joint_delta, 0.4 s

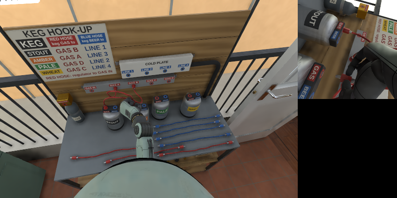R joints 2 -7 118 32 -42 -104, 636 41 272, 88 -30 -38, 34 94 5, 6, tips 22 37 130, 25 70 131, 8 54 75, -14 52 67. Torso joints 698. Base. Camera 106 -6 953, 63 -5 -78, -9 -100 0

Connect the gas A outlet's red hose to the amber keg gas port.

R507541452515507482494t501508497i501494497m500500500r500500500 B500500500
